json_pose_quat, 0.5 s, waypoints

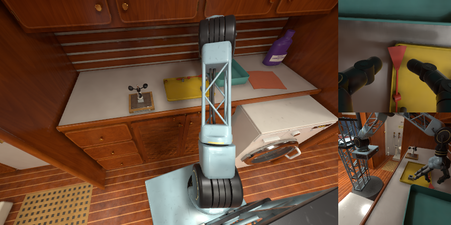R 830 -396 990, 13 -10 -99, -98 14 -14, 39, tips 0 -32 176, 30 125 156, 0 30 178, -30 125 157. Base. Camera 12 178 1592, 60 -20 -77, -32 -95 0
{"arm": {"position": [0.830, -0.396, 0.990], "rotation": [0.015, -0.650, 0.755, -0.082], "gripper": 0.039, "thumb": [0.000, -0.032, 0.176], "index": [0.030, 0.125, 0.156], "middle": [0.000, 0.030, 0.178], "ring": [-0.030, 0.125, 0.157]}, "base": [0.000, 0.000, 0.000]}

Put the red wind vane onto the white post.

{"arm": {"position": [0.837, -0.396, 0.930], "rotation": [-0.047, -0.654, 0.755, -0.005]}}
